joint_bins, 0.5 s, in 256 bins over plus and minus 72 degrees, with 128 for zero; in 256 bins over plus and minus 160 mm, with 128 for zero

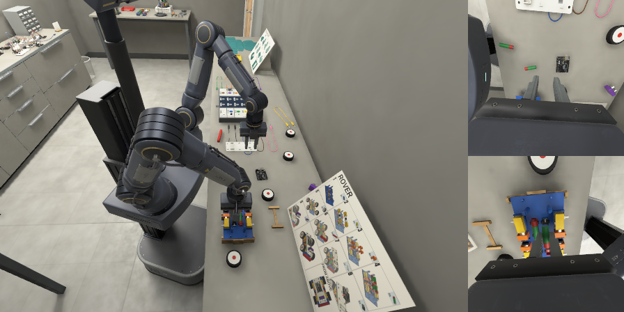R joints -19 33 -3 118 -25 37 -72, 377 -105 92, -2 5 -100, -94 -33 0, 13. L joints 2 12 14 119 -27 57 -43, 361 191 191, 0 0 -100, 95 32 0, 30. Torso joints 524. Base. Camera 467 -528 853, -17 68 -71, 96 29 4

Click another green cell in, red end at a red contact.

132 134 127 128 130 120 123 0 128 128 128 128 128 128 128 69 128 128 128 128
